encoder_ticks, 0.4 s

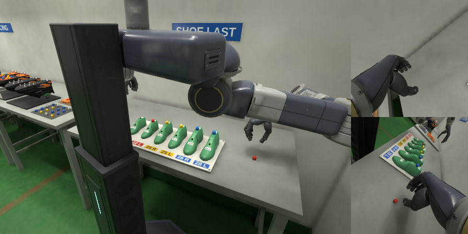R joints 65 84 -99 86 122 -78 -90, 414 -253 109, 0 1 -100, -25 97 1, 30, tips 15 25 124, 21 69 125, 4 69 125, -13 70 122, -27 72 109. L joints 91 43 -39 98 49 -95 -20, 362 541 156, 0 0 -100, -98 -21 0, 60, tips 15 -9 125, 21 -84 125, 4 -84 125, -12 -85 122, -28 -87 109. Torso joints 591. Base. Camera -311 -438 545, 67 59 -45, 66 -75 0
2791,3002,923,3029,3438,1160,1022,30,15,25,124,21,69,125,4,69,125,-13,70,122,-27,72,109,3081,2538,1607,3164,2600,969,1819,60,15,-9,125,21,-84,125,4,-84,125,-12,-85,122,-28,-87,109,591,0,0,2048

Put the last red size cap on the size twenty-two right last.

2791,2976,911,2993,3417,1156,988,30,15,25,124,21,70,125,4,69,125,-13,70,122,-27,71,109,3082,2538,1607,3164,2600,969,1819,60,15,-9,125,21,-85,125,4,-84,125,-12,-85,122,-27,-87,109,591,0,0,2048
